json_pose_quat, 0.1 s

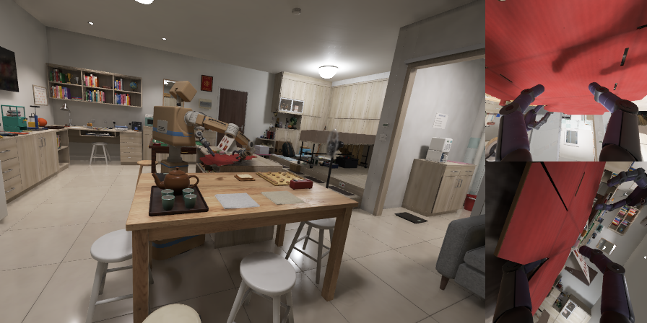R 438 -316 54, 12 91 -41, -34 42 84, 43, tips 0 -30 146, 0 29 146. L 330 -130 47, 46 -46 -76, 63 77 -8, 72, tips 0 45 146, 0 -44 147. Base. Camera -821 -1670 386, 70 69 -19, 71 -69 9
{"right": {"position": [0.438, -0.316, 0.054], "rotation": [0.143, -0.116, 0.831, 0.525], "gripper": 0.043, "thumb": [0.000, -0.030, 0.146], "index": [0.000, 0.029, 0.146]}, "left": {"position": [0.330, -0.130, 0.047], "rotation": [0.309, 0.301, 0.889, -0.152], "gripper": 0.072, "thumb": [0.000, 0.045, 0.146], "index": [0.000, -0.044, 0.147]}, "base": [0.000, 0.000, 0.000]}

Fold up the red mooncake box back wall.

{"right": {"position": [0.437, -0.317, 0.052], "rotation": [0.177, -0.123, 0.828, 0.517], "gripper": 0.021, "thumb": [0.000, -0.020, 0.143], "index": [0.000, 0.015, 0.143]}, "left": {"position": [0.347, -0.136, 0.040], "rotation": [0.368, 0.312, 0.864, -0.142]}}
